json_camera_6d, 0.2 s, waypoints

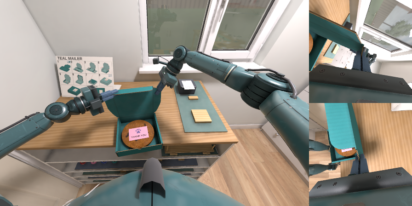R 13 -57 578, -50 69 52, -19 -67 72, 2. L -176 -46 502, 74 -38 55, -4 -84 -53, 2. Base. Camera 1419, 0 -73 -68
{"right": {"position": [0.013, -0.057, 0.578], "rotation": [-0.847, -0.261, -0.463, -0.185, -0.672, 0.717], "gripper": 0.002}, "left": {"position": [-0.176, -0.046, 0.502], "rotation": [-0.669, -0.374, 0.643, -0.041, -0.845, -0.534], "gripper": 0.002}, "base": [0.000, 0.000, 0.000]}

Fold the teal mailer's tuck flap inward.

{"right": {"position": [0.014, -0.057, 0.579], "rotation": [-0.848, -0.266, -0.458, -0.181, -0.667, 0.723], "gripper": 0.000}, "left": {"position": [-0.178, -0.040, 0.507], "rotation": [-0.671, -0.484, 0.561, -0.015, -0.748, -0.663], "gripper": 0.000}, "base": [0.000, 0.000, 0.000]}
